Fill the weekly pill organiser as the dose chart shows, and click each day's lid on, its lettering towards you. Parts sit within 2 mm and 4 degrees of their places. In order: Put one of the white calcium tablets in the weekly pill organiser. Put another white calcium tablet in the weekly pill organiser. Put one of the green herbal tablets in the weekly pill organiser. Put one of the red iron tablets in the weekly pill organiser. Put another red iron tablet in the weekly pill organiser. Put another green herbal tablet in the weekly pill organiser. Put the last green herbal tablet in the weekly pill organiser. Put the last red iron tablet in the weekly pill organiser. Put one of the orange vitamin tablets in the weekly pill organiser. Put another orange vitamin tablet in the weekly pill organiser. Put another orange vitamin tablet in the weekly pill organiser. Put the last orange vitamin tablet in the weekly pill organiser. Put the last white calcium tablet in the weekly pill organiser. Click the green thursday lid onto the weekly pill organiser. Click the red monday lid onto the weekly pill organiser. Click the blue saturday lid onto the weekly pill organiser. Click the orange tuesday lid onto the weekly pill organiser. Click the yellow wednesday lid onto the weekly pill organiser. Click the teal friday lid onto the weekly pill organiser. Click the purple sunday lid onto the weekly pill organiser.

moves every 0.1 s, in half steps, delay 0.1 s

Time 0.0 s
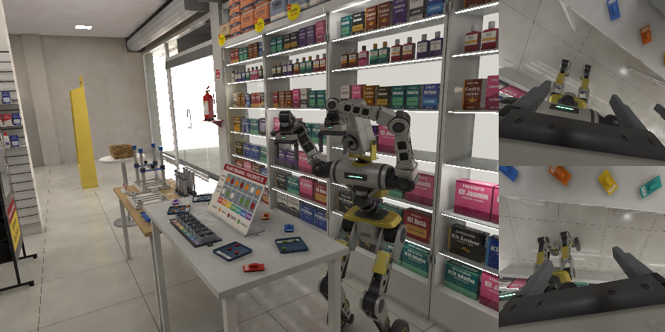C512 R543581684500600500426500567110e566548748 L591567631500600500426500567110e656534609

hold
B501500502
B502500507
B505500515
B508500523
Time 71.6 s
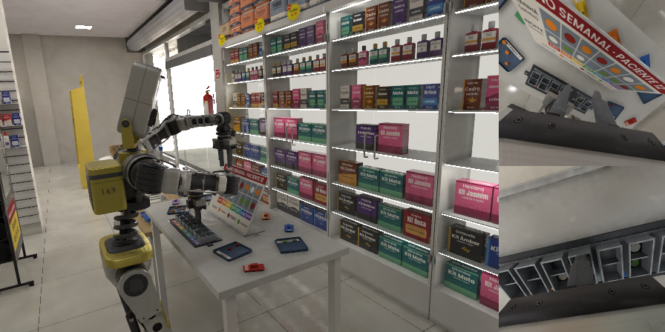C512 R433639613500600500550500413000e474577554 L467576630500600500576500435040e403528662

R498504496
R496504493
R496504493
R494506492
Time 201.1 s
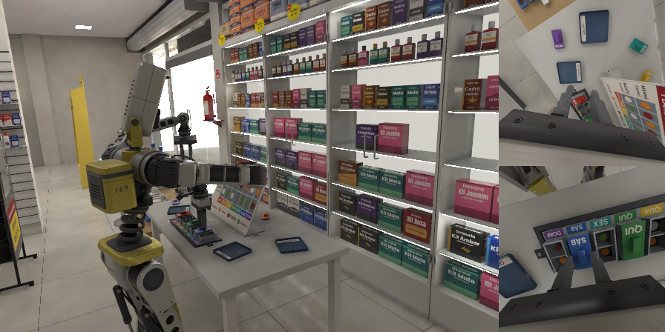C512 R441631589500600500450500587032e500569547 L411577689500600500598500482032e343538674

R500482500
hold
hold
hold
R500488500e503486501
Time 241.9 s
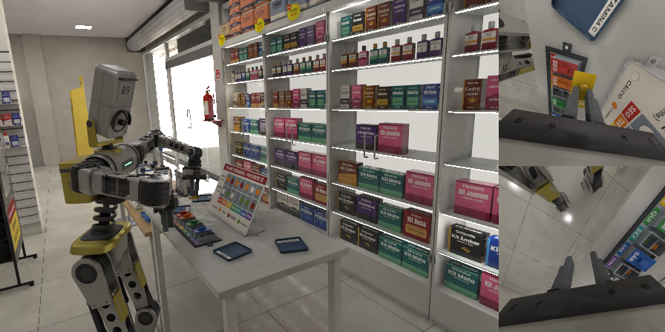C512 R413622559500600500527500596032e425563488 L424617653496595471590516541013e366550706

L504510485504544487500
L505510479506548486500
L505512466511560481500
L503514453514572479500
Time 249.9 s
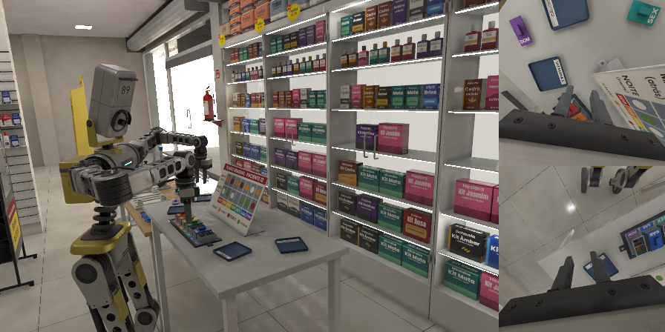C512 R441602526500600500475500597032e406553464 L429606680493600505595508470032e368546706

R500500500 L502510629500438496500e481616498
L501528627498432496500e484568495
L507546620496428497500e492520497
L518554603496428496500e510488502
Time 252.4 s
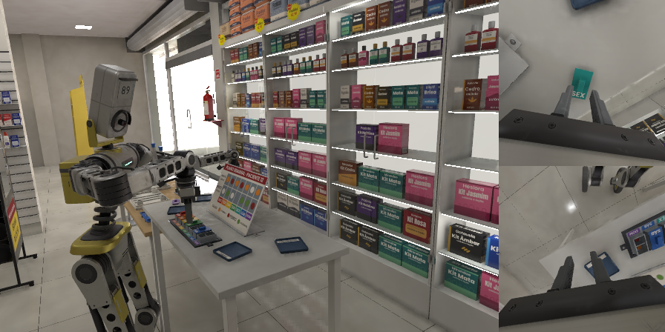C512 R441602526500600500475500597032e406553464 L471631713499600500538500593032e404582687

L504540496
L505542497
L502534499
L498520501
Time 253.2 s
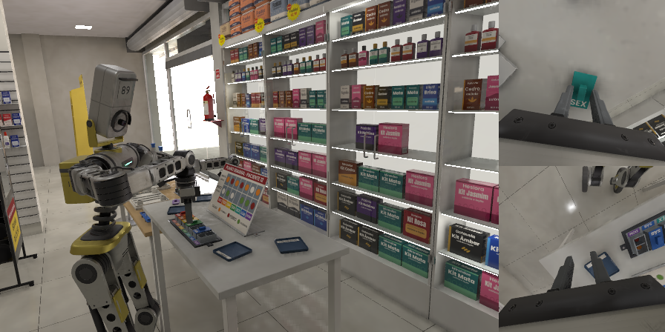C512 R441602526500600500475500597032e406553464 L471641713500600500538500592032e405585685

hold
L498500501500500500493
hold
L500498500500500500493
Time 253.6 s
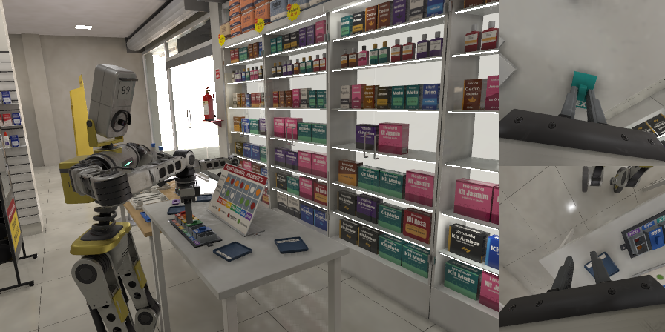C512 R441602526500600500475500597032e406553464 L471641713500600500539500592018e404585685

hold
L500500500500500500495
hold
hold
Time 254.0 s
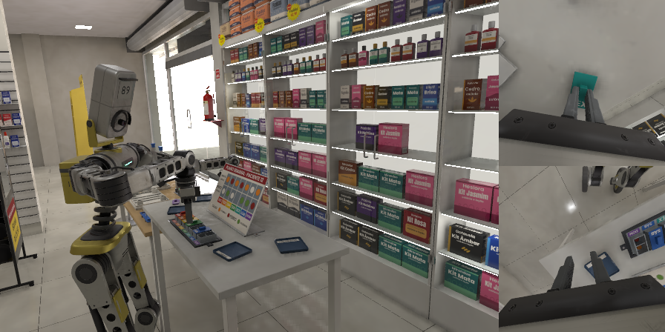C512 R441602526500600500475500597032e406553464 L471641713500600500539500592013e404585685

hold
L500472500
L495440498
L470416495500508500500
L443410489500516500500
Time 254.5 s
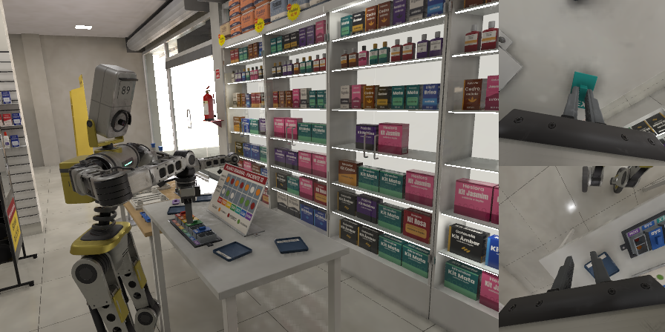C512 R441602526500600500475500597032e406553464 L471635713500600500539500592013e403583687

L415414496498528501500
L397422505498542501500
L393436505498556501500e387436559
L398446498498564501500
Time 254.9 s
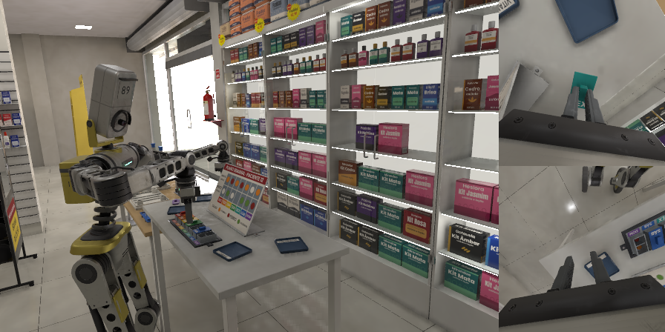C512 R441602526500600500475500597032e406553464 L455616712501600501556499583013e385579699

L418458465499572503500
L442474422501580502500
L466494387498578501500
L482508370496572502500
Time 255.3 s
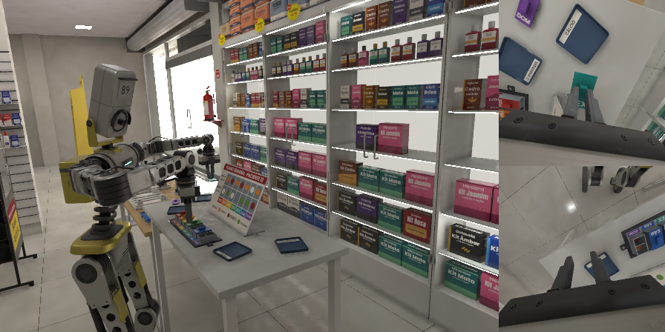C512 R441602526500600500475500597032e406553464 L437607705501600501590499543013e365556707

L493516367498564501500
L500520368498560501500
L503520369497558499500e564604477
L503520369499558498500e571564473
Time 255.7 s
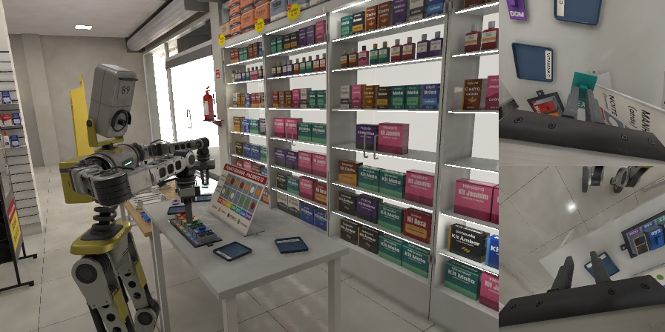C512 R441602526500600500475500597032e406553464 L434610677500600500600500496013e370568705

L500522368500556500500e578534472
L499524369500556500500e585524464
L494522369498556501500e586514461
L491522368498554501500e590510452
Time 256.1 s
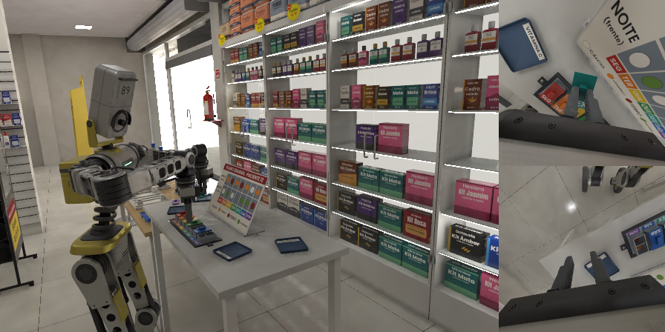C512 R441601526500600500475500597032e406553464 L434615649500600501589500455013e386578699

L492524369498550501500e594506442
L495526370498548501500e594506428
L500530372498544501500e591502418
L507536376499538498500e581510408
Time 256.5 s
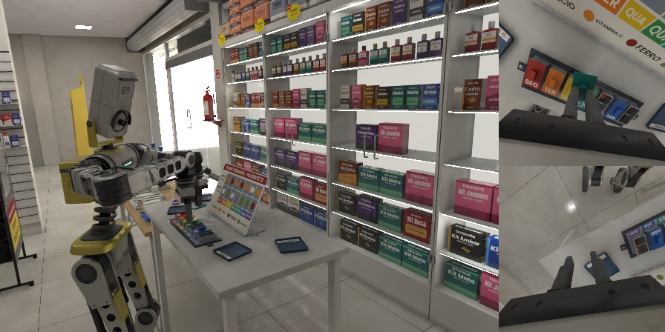C512 R441602526500600500475500597032e406553464 L433620621500600500565500424013e406580686

L510544408499524498500e552520425
L508548449
L506540481
L503524496
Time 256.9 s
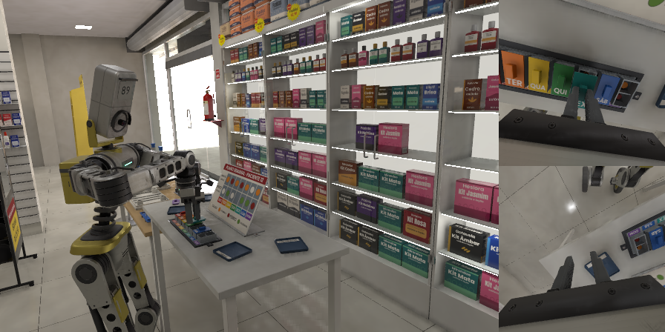C512 R441602526500600500475500597032e406553464 L434629601500600500550500413013e418583670

L500510500
L500504500500500500500
hold
hold
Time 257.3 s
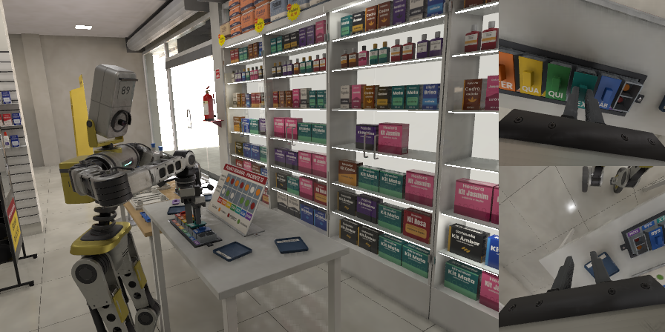C512 R441602526500600500475500597032e406553464 L435632600501600500550500413013e418585670

hold
L500502500
L503504501501502502500
L503508501
L500508500
L497510499
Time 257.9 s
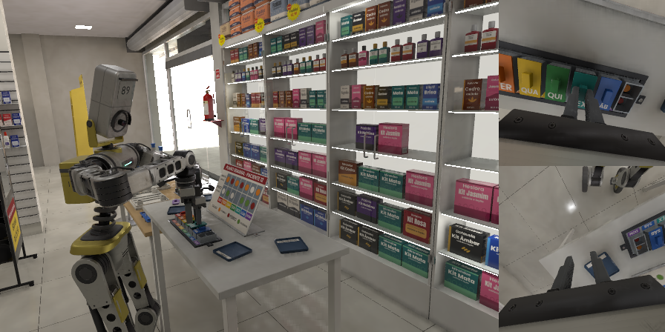C512 R441602526500600500475500597032e406553464 L435633600500600500549500413013e418585670

L500512500
L500512500
L500512500
L500518500
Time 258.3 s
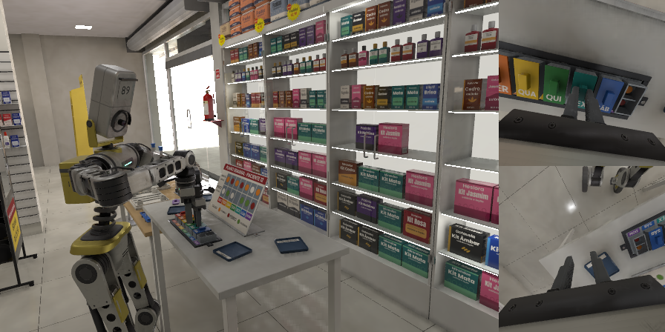C512 R441601526500600500475500597032e406553464 L435635600500600500549500413013e417586670

L500524500
hold
hold
hold
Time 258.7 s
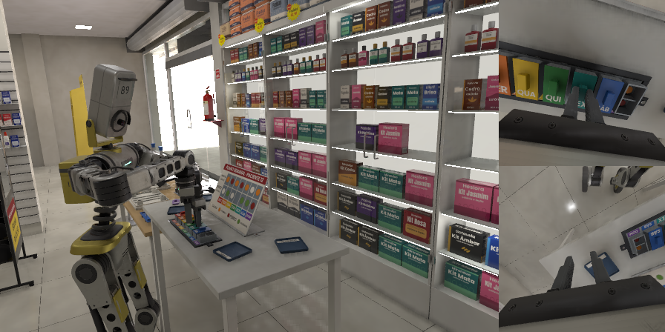C512 R441602526500600500475500597032e406553464 L435635600500600500549500413013e417586670

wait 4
L500512500
L500500500
L500496500
L500494500
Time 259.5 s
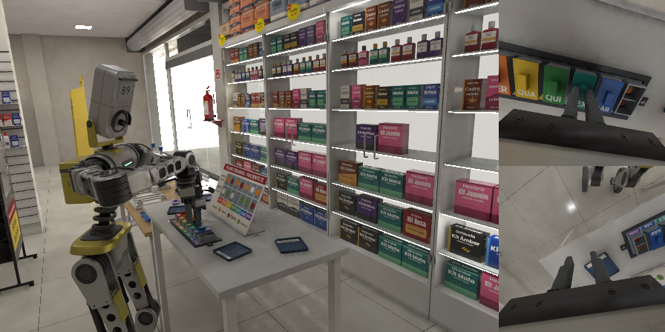C512 R441602526500600500475500597032e406553463 L435635600500600500549500413013e417586670

hold
hold
hold
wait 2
L500502500
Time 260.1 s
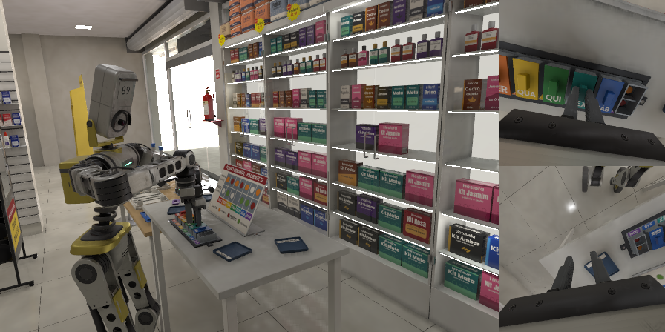C512 R441601526500600500475500597032e406553464 L435635600500600500549500413013e417586670

L500508500
L498506501
L498504501500500500519
hold
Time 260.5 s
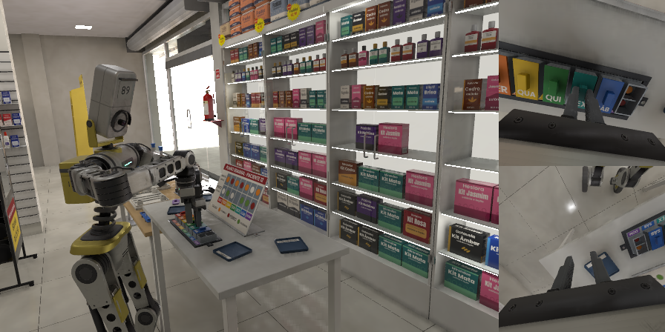C512 R441601526500600500475500597032e406553464 L435635600500600500549500413013e417586670

hold
hold
L500498500
L500482500
L502466499
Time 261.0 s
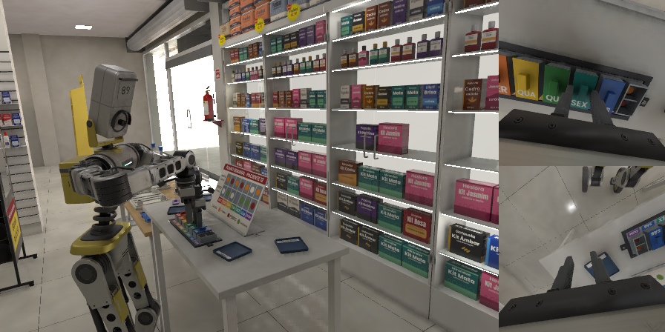C512 R441602526500600500475500597032e406553464 L435635600500600500549500413032e417586670

L502464499
L500472500
L498484501
hold
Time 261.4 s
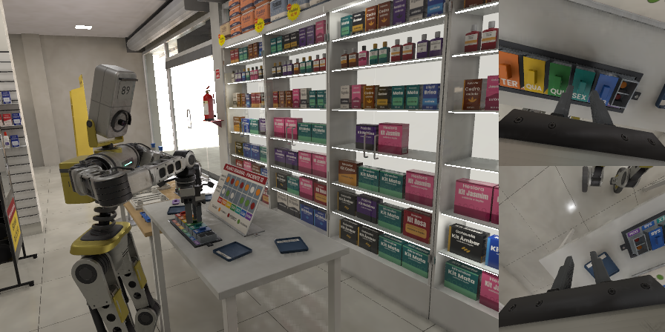C512 R441602526500600500475500597032e406553464 L435628600500600500549500413032e419583670

L500500500
hold
L500500504
L497500526500496500500
L492498551500490500500
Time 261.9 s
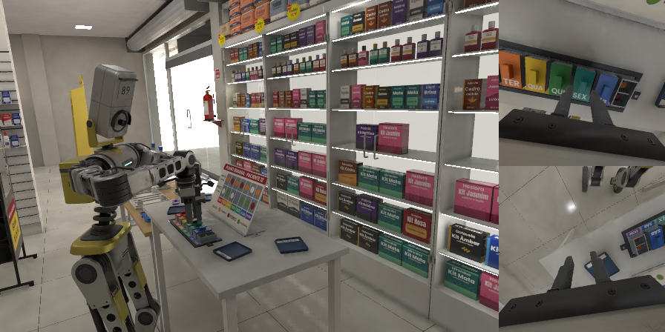C512 R441602526500600500475500597032e406553464 L435628601500600500549500413032e419583670

L486498583500484500500
L484496606500476500500
L482496619500470500500
L481496622501466502500
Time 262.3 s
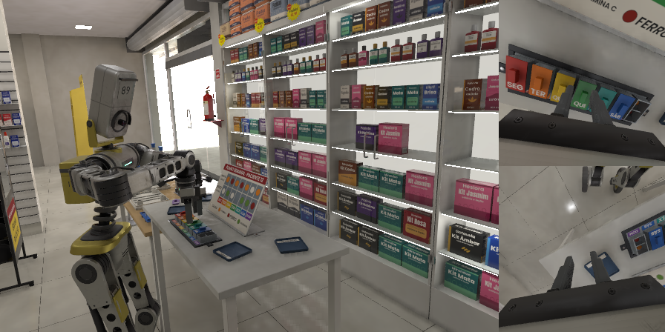C512 R441602526500600500475500597032e406553463 L432627620500600500562500421032e408580684

L476496622501464502500
L474496621500462500500
L466496620500460500500
L461494618500458500500
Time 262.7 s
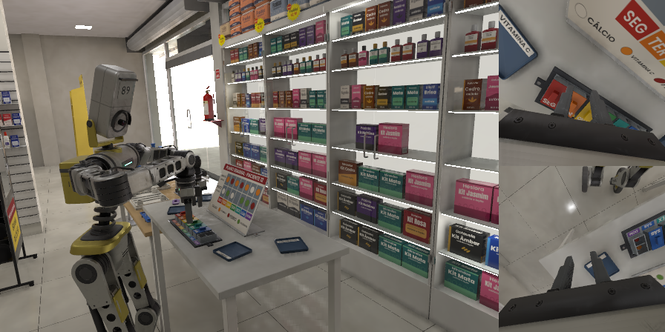C512 R441602526500600500475500597032e406553463 L427626646500600500581500441032e385570701

L455494615503458501500
L448496614503458501500
L441496610500458500500
L435494607500458500500
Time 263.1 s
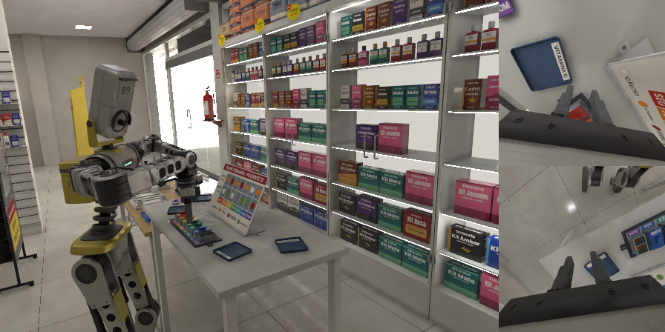C512 R441602526500600500475500597032e406553463 L417625671500600500595500469032e360555707

L431494602500460500500e404440474
L427496600501462502500
L424498599500464500500
L422500598502468499500
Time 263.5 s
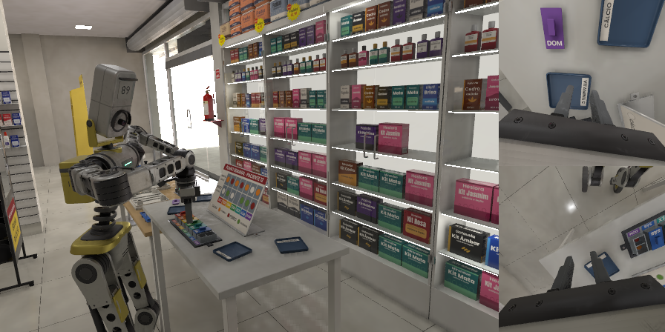C512 R441602526500600500475500597032e406553464 L402624693500600500600500498032e339541702

L424506594503474501500
L431512589501478502500e462490479
L449522564
L473526536500496500500
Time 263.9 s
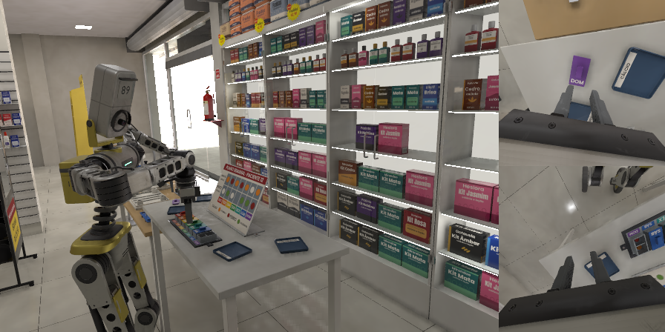C512 R441602526500600500475500597032e406553463 L386626712500600500599500517032e327535696

L489522514
L497514504
L502508499
hold
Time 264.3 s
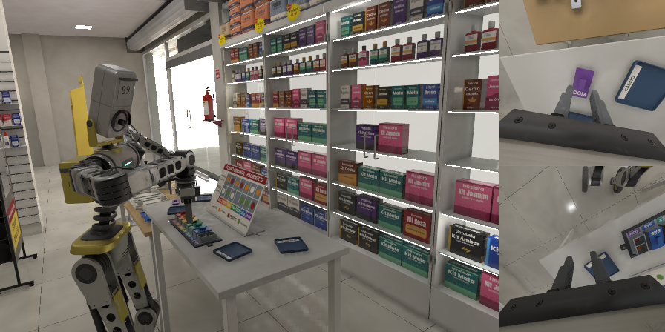C512 R441602526500600500475500597032e406553463 L384630715500600500599500517032e327536696

hold
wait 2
L499522498
L501544497
L502546499
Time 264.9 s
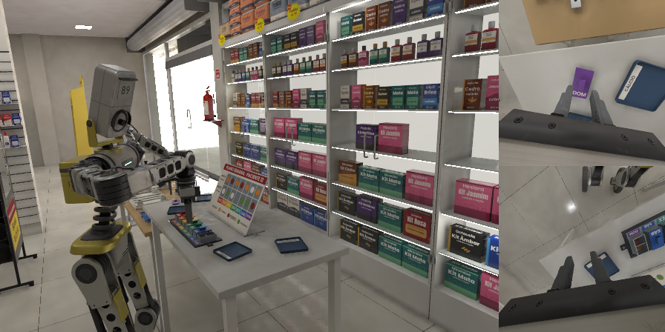C512 R441602526500600500475500597032e406553464 L384632715500600500599500517032e328536697

L502536499
L500524500
L500512500
L500506500
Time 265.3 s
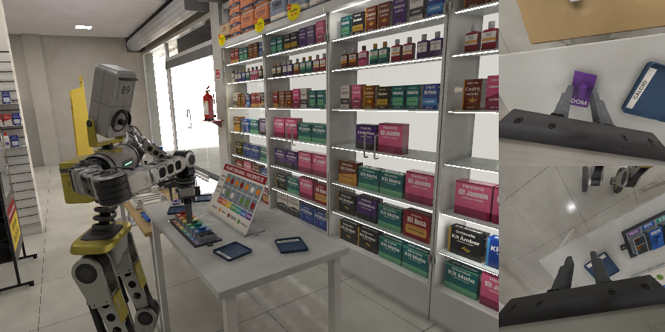C512 R441602526500600500475500597032e406553464 L384640715500600500599500517032e332538699

hold
hold
L500498500500498500493
hold
